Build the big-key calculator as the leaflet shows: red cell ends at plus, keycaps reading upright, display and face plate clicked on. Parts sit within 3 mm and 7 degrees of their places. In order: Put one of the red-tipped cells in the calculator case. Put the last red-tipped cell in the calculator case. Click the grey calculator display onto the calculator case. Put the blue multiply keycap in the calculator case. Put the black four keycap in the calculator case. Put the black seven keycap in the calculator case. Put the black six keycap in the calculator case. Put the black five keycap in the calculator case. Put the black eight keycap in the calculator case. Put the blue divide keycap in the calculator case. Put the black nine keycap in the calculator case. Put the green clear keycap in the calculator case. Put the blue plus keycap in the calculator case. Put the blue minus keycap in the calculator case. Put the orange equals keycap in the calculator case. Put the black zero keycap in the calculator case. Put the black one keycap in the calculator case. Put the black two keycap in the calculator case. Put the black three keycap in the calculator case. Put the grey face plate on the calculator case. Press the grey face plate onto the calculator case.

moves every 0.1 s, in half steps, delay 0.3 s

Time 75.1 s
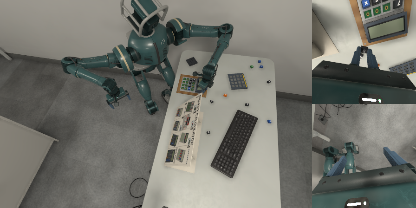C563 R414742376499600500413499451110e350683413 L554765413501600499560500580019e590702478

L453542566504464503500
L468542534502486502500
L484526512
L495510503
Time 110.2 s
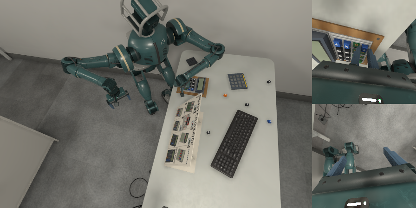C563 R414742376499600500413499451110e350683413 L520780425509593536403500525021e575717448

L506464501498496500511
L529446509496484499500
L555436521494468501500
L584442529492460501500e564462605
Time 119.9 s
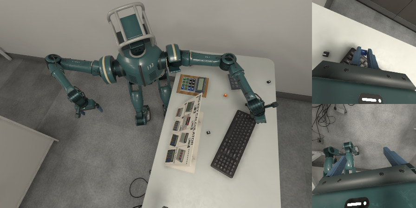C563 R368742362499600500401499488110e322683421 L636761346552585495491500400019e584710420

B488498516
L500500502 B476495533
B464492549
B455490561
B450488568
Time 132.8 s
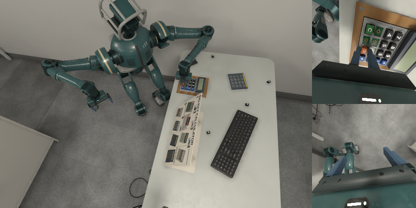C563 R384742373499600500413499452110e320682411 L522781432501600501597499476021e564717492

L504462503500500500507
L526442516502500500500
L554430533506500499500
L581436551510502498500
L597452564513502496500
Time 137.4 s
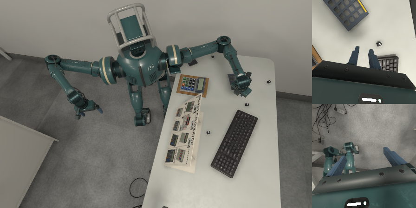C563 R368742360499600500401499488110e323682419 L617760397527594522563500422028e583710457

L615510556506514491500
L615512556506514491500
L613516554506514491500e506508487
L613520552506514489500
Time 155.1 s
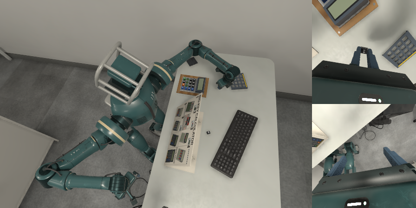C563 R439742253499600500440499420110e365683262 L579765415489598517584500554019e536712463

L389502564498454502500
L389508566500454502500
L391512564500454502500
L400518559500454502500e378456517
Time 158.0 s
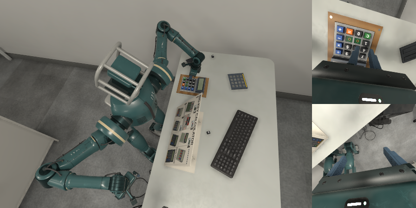C563 R439742253499600500440499420110e365683262 L539770441481598506524499597028e496693481

L582486402500482500500
L575490394500482498500
L562496388500480498500
L549498382500480500500
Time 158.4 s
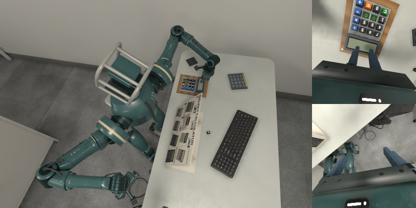C563 R439742254499600500440499420110e365683262 L558764424480598504517499599028e521704474

L536500376500480500500
L524504372498480498500
L510508372498480498500e562534415
L496510372498482500500e554526411
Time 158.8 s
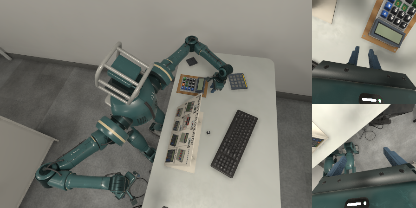C563 R439742254499600500440499420110e365683262 L570763400479598502503499600028e541716458

L484512372500482500500e546524412
L475516375500484500500
L464518379500486498500
L456520382498490498500
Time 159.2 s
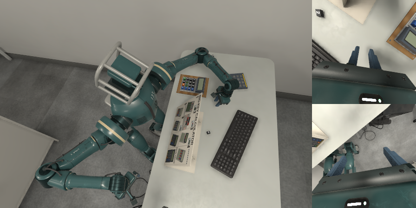C563 R439742253499600500440499420110e365683262 L571765373480598499489499599028e553722439

L450526393498494500500
L452530407
L462532433
L474530458
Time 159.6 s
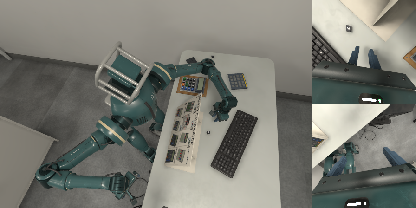C563 R439742253499600500440499420110e365683262 L563769348481598497480499598028e558728419

L487520482
hold
hold
hold
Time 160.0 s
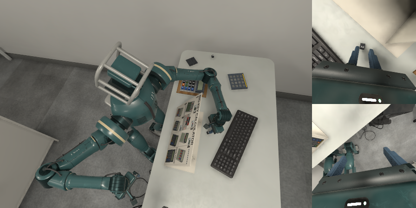C563 R439742253499600500440499420110e365683262 L556775335480598497479499598028e558731410

L502514500500498500500
L502528502500496500500
L502532502500494500500e499502506
L504524501e499502504
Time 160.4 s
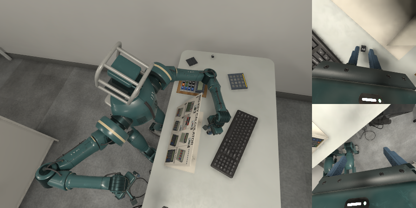C563 R439742253499600500440499420110e365683262 L556777335481598496479499598028e558732411

L502516500
L500510500500500500484
hold
L500502500
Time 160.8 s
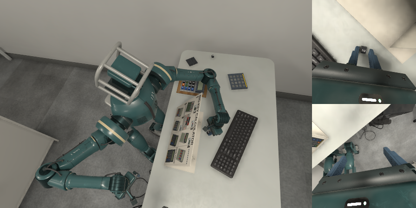C563 R439742254499600500440499420110e365683262 L557782335481598496476499597028e558733412

hold
hold
hold
hold
hold
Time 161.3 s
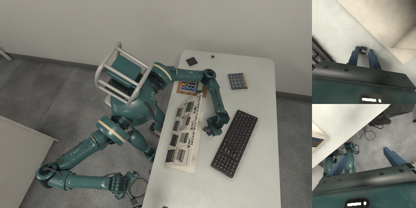C563 R439742253499600500440499420110e365683262 L556783335481598496476499597025e558733412

L500496500
L500478500500502500500
L504456503500508500500
L514432516500532500500
L527420533500560500500
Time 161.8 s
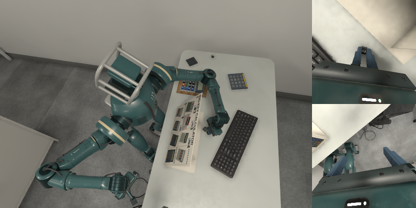C563 R439742253499600500440499420110e365683262 L556782336481598496476499597015e558733412

L539426547500580500500
L548442554500588500500e508446515
L553458561500592500500e506436523
L557468564500594498500e504432527
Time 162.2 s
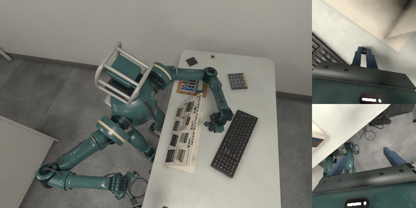C563 R439742253499600500440499420110e365683262 L560768340480598502506500600015e559726412

L557478564502594498500e500448526
L555482561502592500500
L552490555502588500500
L545498546500580500500
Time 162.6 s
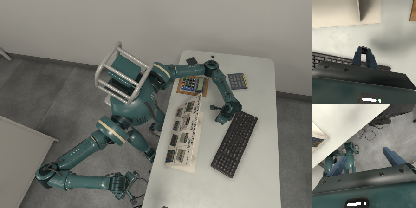C563 R439742254499600500440499420110e365683262 L571759352486598513566500575015e560713418

L532506531500562500500
L517512519500544500500
L507510507500524500500
hold
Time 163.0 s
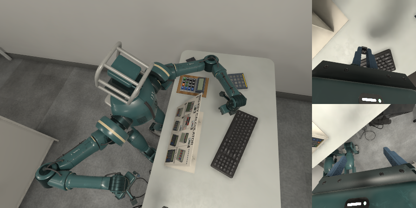C563 R439742253499600500440499420110e365683262 L581758363495598520597500525015e559712423

hold
hold
B498502504
B494507515
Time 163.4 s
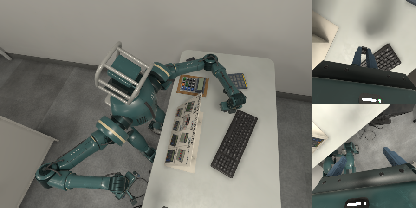C563 R439742253499600500440499420110e365683262 L583759365498598520599500511015e559713424

B488515532
B482522549
B477527561
B474530568
B473531569
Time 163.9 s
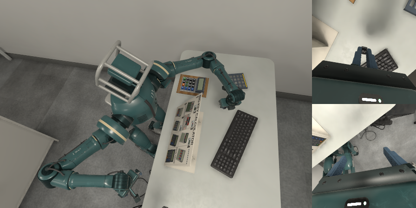C563 R446742259499600500445500417110e374683263 L583759378497598520599500517015e554713440

B474529567
B477526560
B482521547
L500500498502500500500 B488514531
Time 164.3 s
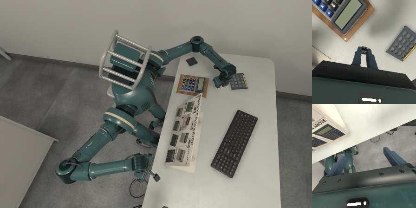C563 R465742279499600500462499407110e394683269 L576759423493598519593500536015e535713478

B495506515
L500498498
hold
hold
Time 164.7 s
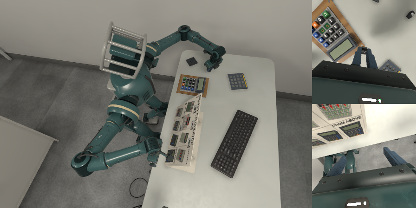C563 R475742293499600499474499403110e404683273 L567759450490598518588500547015e523713496

hold
hold
hold
L483490495500512500500
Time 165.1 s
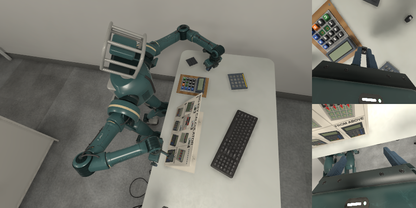C563 R475742293499600500474499403110e404683273 L567759449490598518588500547015e523713495

L461482488500526500500
L430486479500542500500
L405500473500550500500
L390518469500556500500
L384530466500556502500
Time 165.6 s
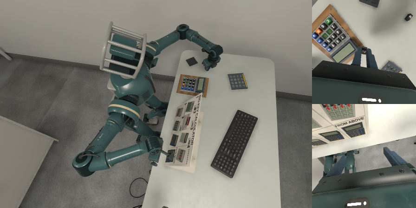C563 R475742293499600500474499403110e404683273 L562757448493598520593500536015e521712498

L393548469500554502500
L411560474500548502500
L442562483500534502500e497520504
L471552489500520502500e500514500
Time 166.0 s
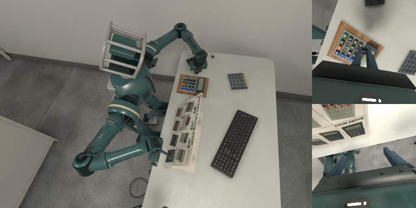C563 R475742293499600500474499403110e404683273 L540761442502598521600499497015e518715502

L490530496
hold
hold
hold
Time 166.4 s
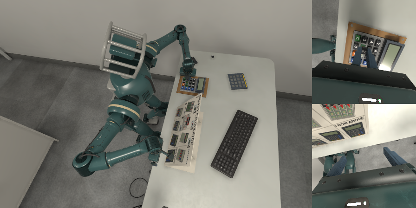C563 R475742293499600500474499403110e404683273 L529773439506598521597499476015e518718501

hold
hold
L502500498
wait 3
L500520502498502500500
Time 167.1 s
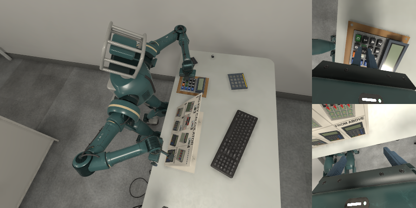C563 R475742293499600500474499403110e404683273 L529773438505598520597500476015e518718501

L498538502
L498534502
L500516500500500500506
L500506500
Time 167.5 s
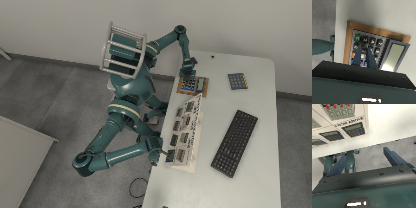C563 R475742293499600500474499403110e404683273 L529777439506598520597500475015e517720502

hold
hold
L502496500
L504482503500494500500
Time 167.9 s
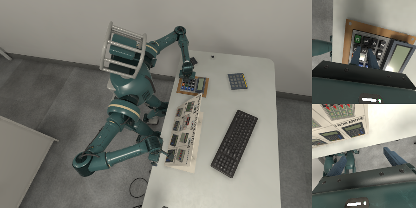C563 R475742293499600499474499403110e404683273 L529779439505598520597500475021e517721502

L510468512498482500511
L535468538496456501500
L560474566494432501500
L577484587492422501500
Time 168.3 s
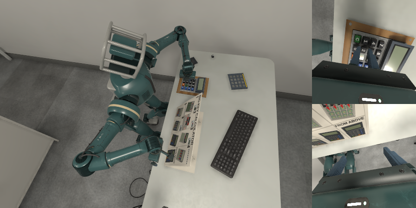C563 R475742293499600500474499403110e404683273 L530776439505598519598499480023e517719503

L584490596492420499500
L588494599492422497500
L592496599493424495500
L592500599495424495500
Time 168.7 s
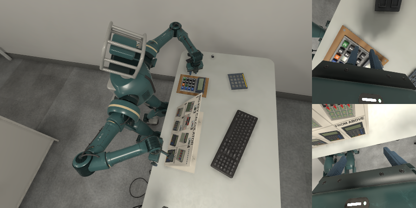C563 R475742293499600500474499403110e404683273 L545772456495599514595500532032e508716511

L592502599497424493500e502492500
L594504600497422493500
L594506598497422491500
L589512593497422491500
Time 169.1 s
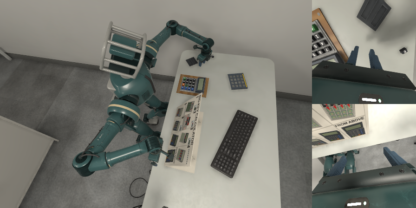C563 R475742293499600500474499403110e404683273 L564771476493600505563501577032e505715514

L580516585500426490500
L559518560501440492500
L537518536503458494500
L516512515503478496500
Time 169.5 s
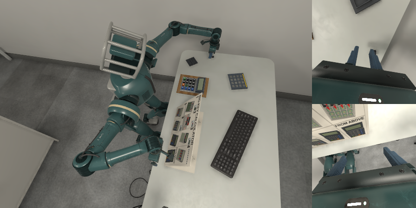C563 R475742293499600499474499403110e404683273 L582773496497600499512501599032e510716510

L506506503
hold
hold
hold
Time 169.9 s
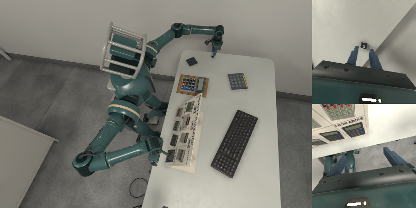C563 R475742293499600499474499403110e404683273 L587776501499600499492501600032e513717507

L500500500
L500508500
L498520500
L498528500
L498528500
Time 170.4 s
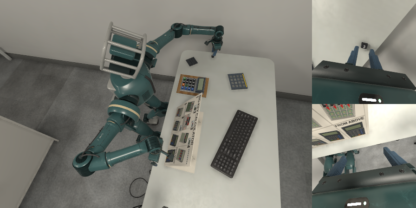C563 R475742293499600500474499403110e404683273 L587776500499600500492500600032e513718507

L498522500
L500514500
L500508500500500500484
hold
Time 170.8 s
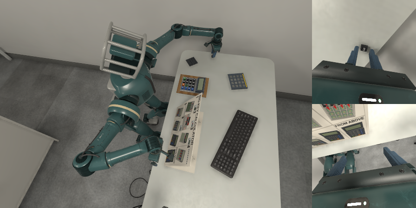C563 R475742293499600500474499403110e404683273 L586781500499600500492500600032e512719507

hold
hold
hold
hold
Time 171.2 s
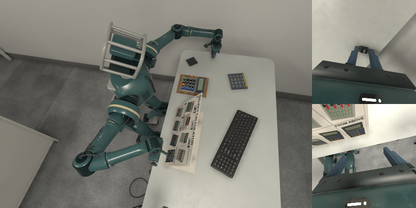C563 R475742293499600500474499403110e404683273 L586783500499600500492500600032e513720507

hold
hold
L500490500500502500500
L498474498500508500500
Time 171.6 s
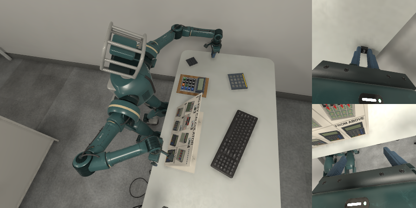C563 R475742293499600500474499403110e404683273 L586783500499600500492500600020e512720507

L492462489500526500500
L478464472500554500500e481482517
L464470458500578500500e472482524
L454478444500588500500e472486524
L447482437500592502500
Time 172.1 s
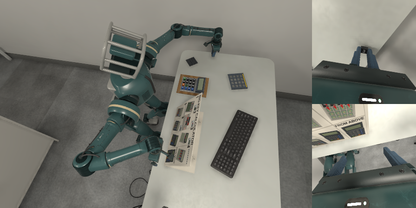C563 R475742293499600499474499403110e404683273 L585777499499600500506500600019e511717509

L444486432500592502500
L440488430498592502500
L439492426498592502500
L439492426500594502500
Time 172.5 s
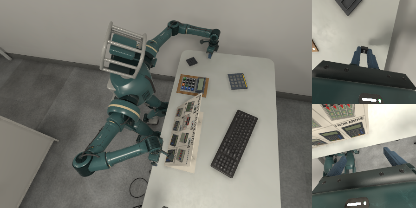C563 R475742293499600500474499403110e404683273 L575773487500600501564500577019e505715514

L439494424500594500500
L439494426498592500500
L437496425498592502500
L437498425500592502500e511496494
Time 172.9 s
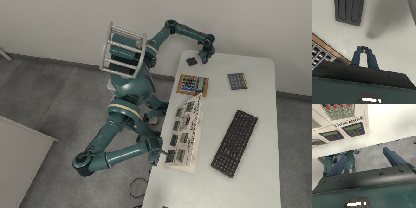C563 R475742293499600500474499403110e404683273 L562771472500600501598500519019e502715516

L437498425500592500500
L439498426500594500500
L440500428500592502500
L442502430500592502500
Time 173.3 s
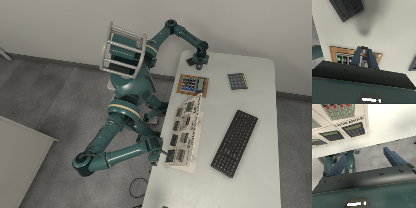C563 R475742293499600499474499403110e404683273 L549770457500600501589500454019e504715515

L444504432498592500500
L449508439498590500500e533502471
L456510446500586500500
L466510460500572500500
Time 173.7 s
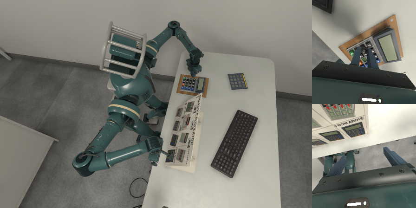C563 R475742293499600499474499403110e404683273 L537770442500600501541501409019e510717510

L478512474500554500500
L490510488498532500500
L497506495
hold
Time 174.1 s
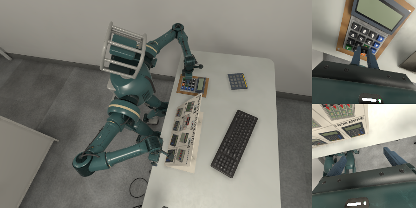C563 R475742293499600500474499403110e404683273 L528772432501600501485501401019e515718505

hold
hold
L500512500
L500524500502500500500
L498528502
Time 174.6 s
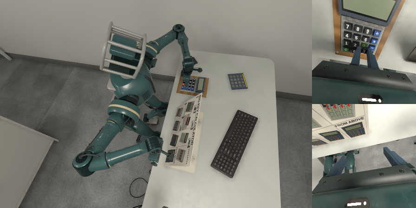C563 R475742293499600499474499403110e404683273 L528773431501600500476500403019e515718505

L500522500
L500516500
L500510500500500500515
L500506500500500500506
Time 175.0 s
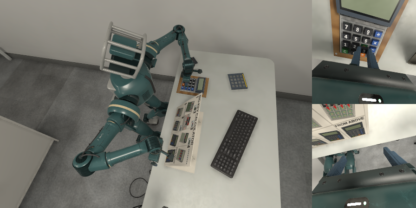C563 R475742293499600500474499403110e404683273 L528778431500600501476501403019e515720504

L500502500
hold
hold
hold
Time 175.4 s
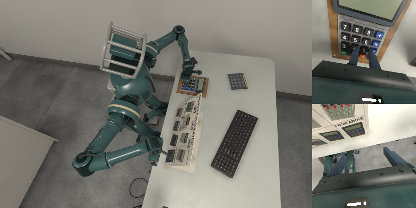C563 R475742293499600499474499403110e404683273 L528780431501600501476501403026e515721504

L502480500500494500500
L506462501500484502540
L522458501499460504540
L540464502501434506540
L559472501501418506540
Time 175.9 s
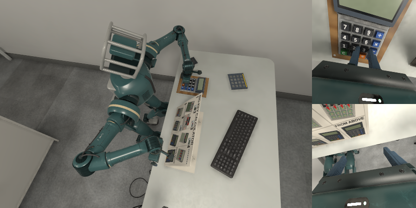C563 R475742293499600500474499403110e404683273 L528777431500600501478501402025e515719504

L571478501499412508500
L579484502497408508500e512488488
L585486503497408506500e512492488
L589490502495408505500e515496482
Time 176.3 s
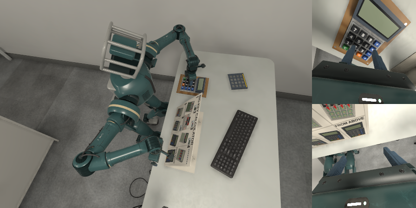C563 R475742293499600500474499403110e404683273 L537770431496600500526501403059e517718502

L589494502493408505500
L591496502493408503500
L593498502494408501500
L595500503494408499500
